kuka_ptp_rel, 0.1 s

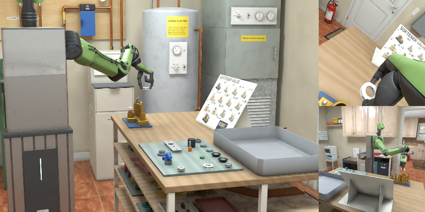R joints 44 49 58 -100 62, 477 -656 1023, -7 4 -100, -13 -99 -3, 21, tips 15 22 124, 15 73 125, 6 44 67, -10 41 60. Torso joints 743. Base. Camera -2012 175 1401, 92 -34 -18, -34 -94 0

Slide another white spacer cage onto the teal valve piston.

PTP_REL {A1 -1.04, A2 -0.84, A3 1.58, A4 -0.30, A5 1.32}
GRIP(6.6)
